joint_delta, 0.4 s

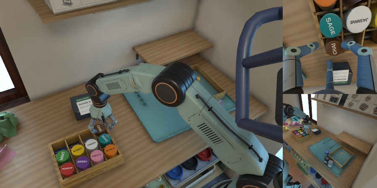R joints -14 49 72 -1 53 -23, 599 153 102, 1 1 -100, 79 61 1, 65, tips 0 -40 146, 35 21 147, -35 20 146. Torso joints 311. Base. Camera 15 490 974, 50 -50 -71, -66 -75 5

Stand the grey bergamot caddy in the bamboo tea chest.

R570418642504439412501t500500500i500500500m499500500 B500500500
